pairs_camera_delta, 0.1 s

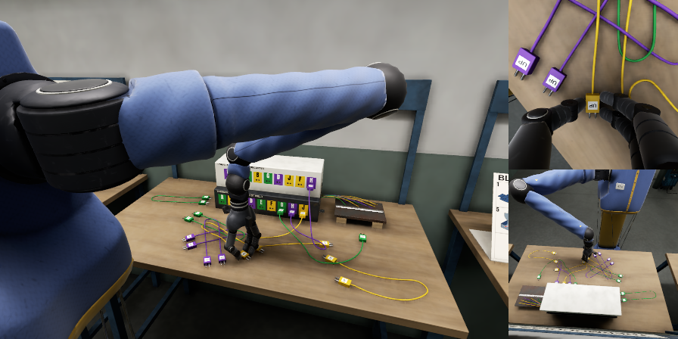R -38 287 995, 5 93 37, 73 -29 62, 22, tips 0 -24 177, 15 20 179, -15 22 178. Base. Camera 667, -2 -92 -38

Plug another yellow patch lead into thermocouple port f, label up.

position x=+1 y=+2 z=+1 rotation rx=+0.2 ry=+0.3 rz=-0.3 grip=-18 thumb thumb_x=+0 thumb_y=+22 thumb_z=-10 index index_x=+0 index_y=-17 index_z=-7 middle middle_x=+0 middle_y=-15 middle_z=-6 | base forward=+0 left=+0 turn_left=+0.0
